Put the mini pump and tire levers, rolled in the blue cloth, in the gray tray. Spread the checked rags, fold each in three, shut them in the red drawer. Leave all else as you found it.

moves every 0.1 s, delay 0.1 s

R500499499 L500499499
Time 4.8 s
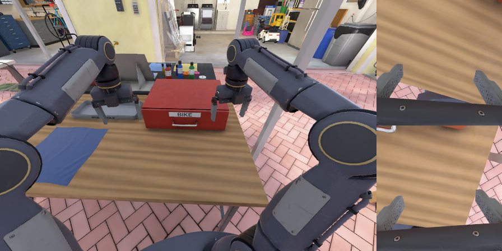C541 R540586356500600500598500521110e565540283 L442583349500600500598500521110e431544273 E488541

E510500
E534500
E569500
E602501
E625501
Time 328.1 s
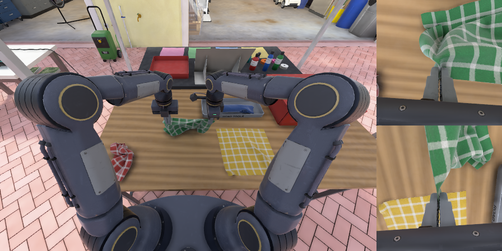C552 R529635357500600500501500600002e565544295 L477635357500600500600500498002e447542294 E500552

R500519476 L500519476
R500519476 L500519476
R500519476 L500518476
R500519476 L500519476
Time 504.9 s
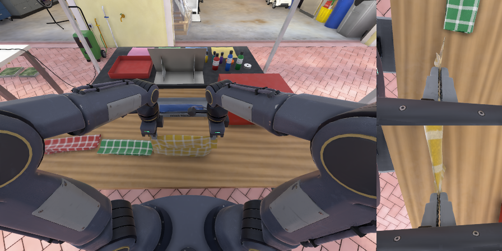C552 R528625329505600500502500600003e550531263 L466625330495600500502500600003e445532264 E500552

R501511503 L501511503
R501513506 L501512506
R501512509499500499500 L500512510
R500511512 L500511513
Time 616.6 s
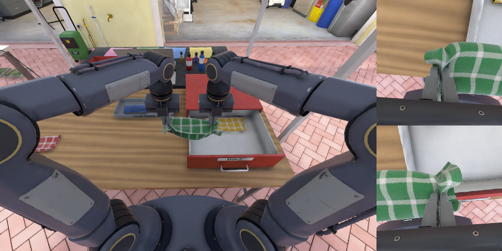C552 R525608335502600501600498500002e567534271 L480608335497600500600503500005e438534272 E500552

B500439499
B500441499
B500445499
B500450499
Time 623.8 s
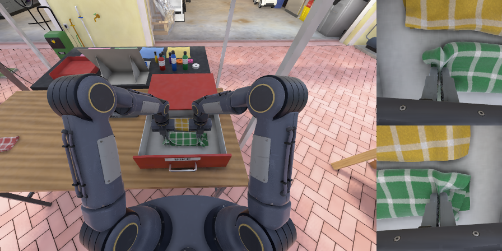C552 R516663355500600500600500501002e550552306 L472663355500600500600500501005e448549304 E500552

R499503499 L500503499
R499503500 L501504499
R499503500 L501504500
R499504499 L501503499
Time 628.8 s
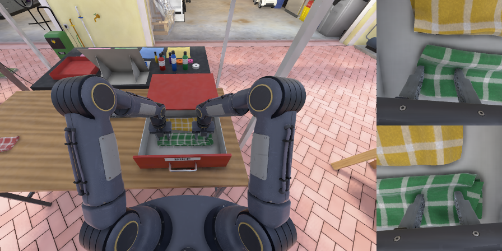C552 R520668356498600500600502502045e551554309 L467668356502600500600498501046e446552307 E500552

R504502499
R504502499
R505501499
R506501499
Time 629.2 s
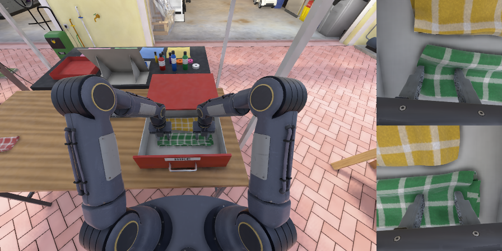C552 R522668356498600500600502502045e552554309 L467668356502600500600498501046e446552307 E500552

R505501498
R505502498
R504502499
R503501499
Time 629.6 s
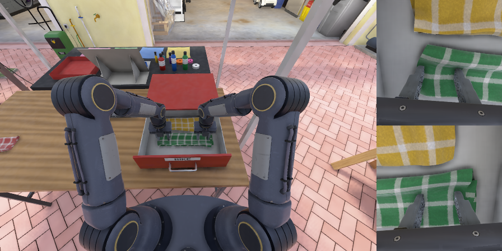C552 R523668356498600500600502502045e553554309 L467668356502600500600498501046e446552307 E500552

hold
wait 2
R500498499
R500497499500501499500
R499496499
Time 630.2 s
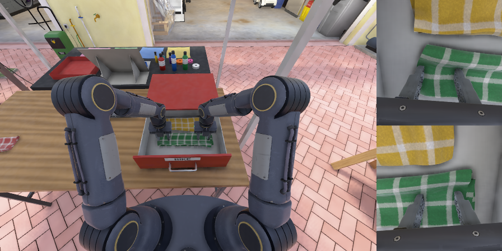C552 R523668356499600500600501502046e553554309 L467668356501600500600499501046e446552307 E500552

R499497498500501499500
R499497495
R499499492
R500499490
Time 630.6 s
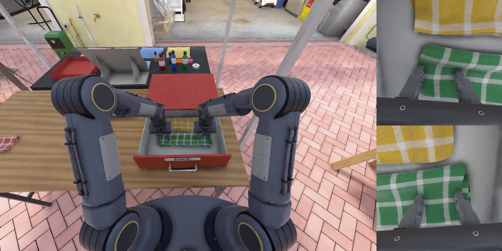C552 R523667355500600500600500501046e552553308 L467668356501600500600499501046e446552307 E500552

R500500488
R500500488
R500500488
R501500490
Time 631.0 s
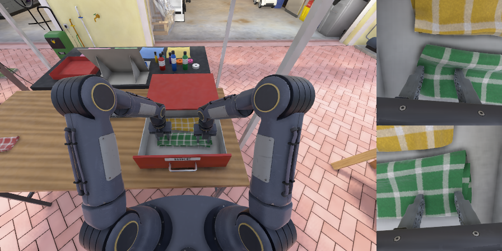C552 R523667350500600500600500501046e552551306 L467668356501600500600499501046e446552307 E500552

R500499492
R499496495
R499492497
R499486498
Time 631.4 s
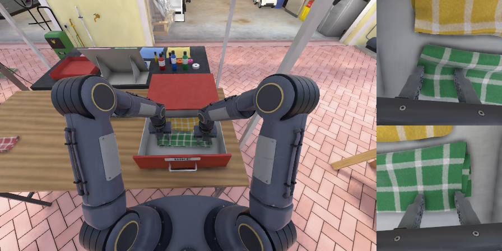C552 R522666348500600500600500501046e552550304 L467668356501600500600499501046e446552307 E500552

R499482499
R499483499
R499487499
hold
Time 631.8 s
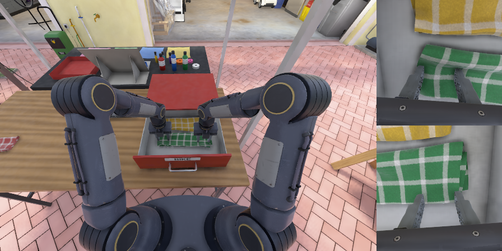C552 R522661348500600500600500501046e554547301 L467668356501600500600499501046e446552307 E500552

R500498499
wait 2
R500498499 L499498498
R500496499 L499494498
R500491499 L500486499
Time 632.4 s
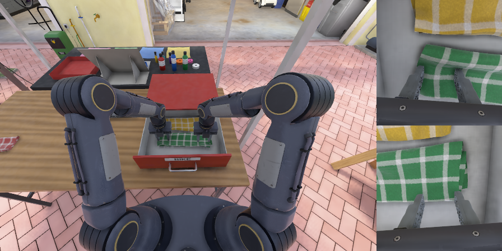C552 R522659347500600500600500501046e554547300 L467668355501600500600499501046e446551307 E500552

R500487499 L501479499
R499483500 L500472499
R498480500500500500503 L499468499500500500503
R497473501 L498462498
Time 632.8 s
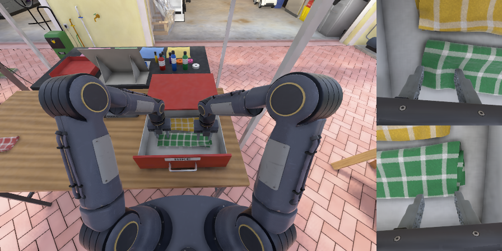C552 R522654347500600500600500501046e555545297 L467661355501600500600499501046e444548302 E500552

R495468502 L497457496
R493466503 L496457495
R490469503499500500505 L494461495
R488475504500499500500 L490470494500499501500
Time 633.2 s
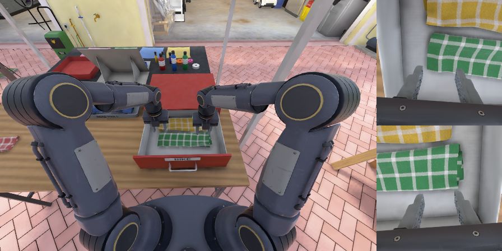C552 R520642349500600500600500501046e557542293 L466644354502600500600498501049e441542293 E500552

R483481504500498499500 L486478493500497501504
R476485503500497499500 L479485492500497501500
R467487504500496500504 L470487491500496501500
R460490504500496500500 L462490490500496501500
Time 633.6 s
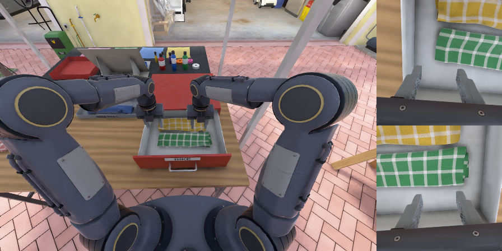C552 R513634350501600499600499503051e554542292 L460634352501600500600499504053e437539286 E500552

R457493504500496499500 L459492489500497501503
R462495503 L464495491500497501500
R472497502500498500500 L473497493
R487499501 L487499496500499501500
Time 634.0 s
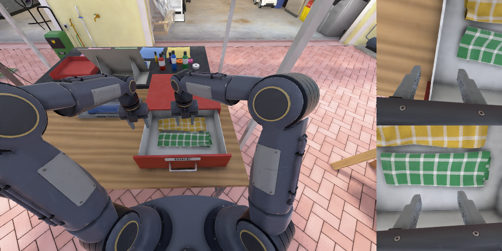C552 R498630352501600499600499508055e544545297 L446631349500600500600500508056e431538279 E500552

hold
R501499499
hold
hold
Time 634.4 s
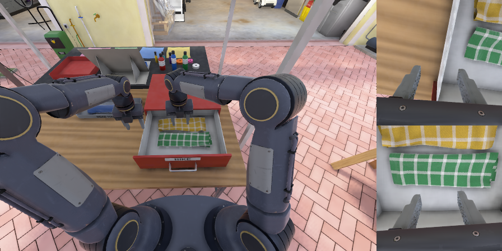C552 R493630353501600499600499509055e542546298 L441631348499600500600501510056e430537278 E500552

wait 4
B500501500
B500504500
B500509500
B500514500
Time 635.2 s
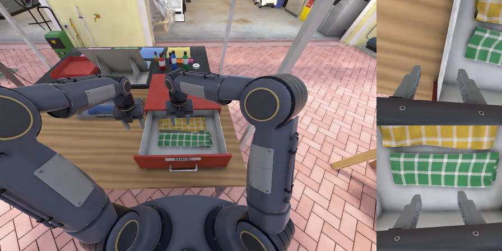C552 R493630353501600499600499509055e542546298 L441631348499600500600501510056e430537278 E500552

B500520500
B500525500
B500530500
B500534500
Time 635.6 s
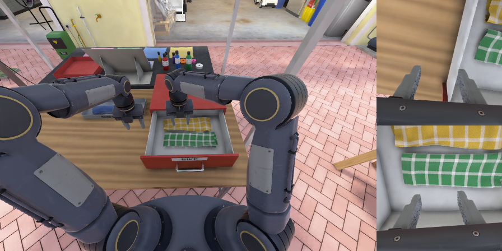C552 R493630353501600499600499509055e543546298 L441631348499600500600501510056e432537278 E500552

B500538500
B500543500
B500546500
B500552500
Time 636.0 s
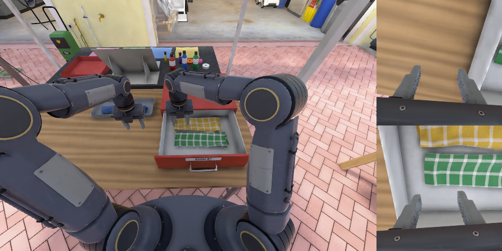C552 R493630353501600499600499509055e544546298 L441631348499600500600501510056e432537278 E500552

B500554501
B500558501
B500562500
B500566500
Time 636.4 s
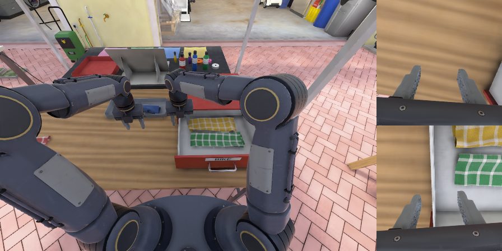C552 R493630353501600499600499509055e545546298 L441631348499600500600501510056e433537278 E500552

B500568500
B500570500
B500571500
L502499499 B500576500
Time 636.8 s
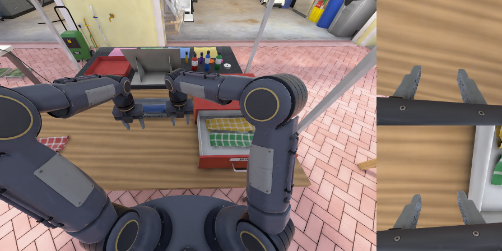C552 R493630353501600499600499509055e545546298 L441631348499600500600501510056e434537278 E500552

B499576501
B499577501
B500577500
B500580500
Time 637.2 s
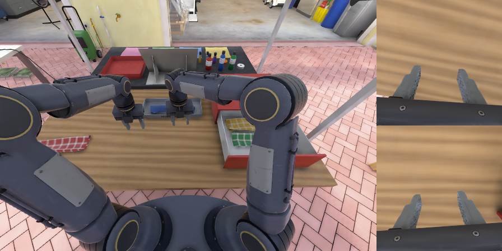C552 R493630353501600499600499509055e542546298 L441631348499600500600501510056e431537278 E500552

B500578500
B500579500
B500579500
B500579501
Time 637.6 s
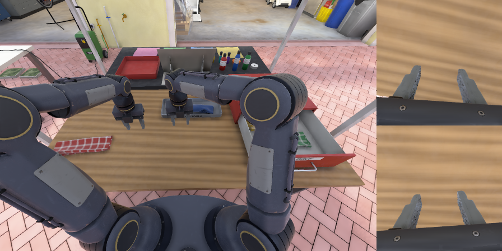C552 R493630353501600499600499509055e546546298 L441631348499600500600501510056e434537278 E500552

B500578501
B500575500
B500574500
B500574500
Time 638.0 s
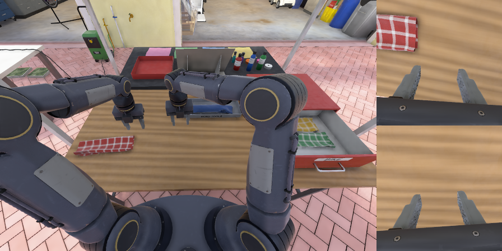C552 R493630353501600499600499509055e546546298 L441631348499600500600501510056e434537278 E500552

B500572500
B500569500
B500565500
B500561501
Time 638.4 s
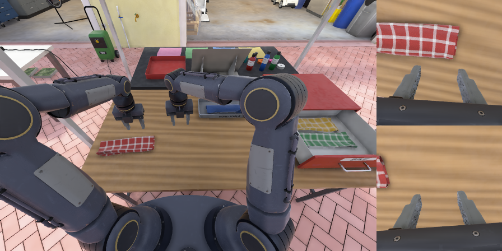C552 R493630353501600499600499509055e546546298 L441631348499600500600501510056e434537278 E500552

B499559500
B499556500
B500553500
B500548501
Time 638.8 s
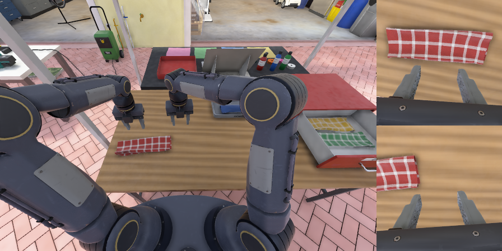C552 R493630353501600499600499509055e545546298 L441631348499600500600501510056e433537278 E500552

B500543500
B500540500
B500536500
B500531500
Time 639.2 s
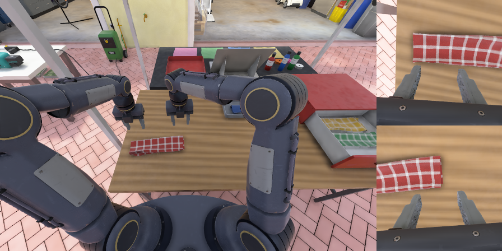C552 R493630353501600499600499509055e544546298 L441631348499600500600501510056e432537278 E500552

B500525500
B500520500
B500515500
B500510500
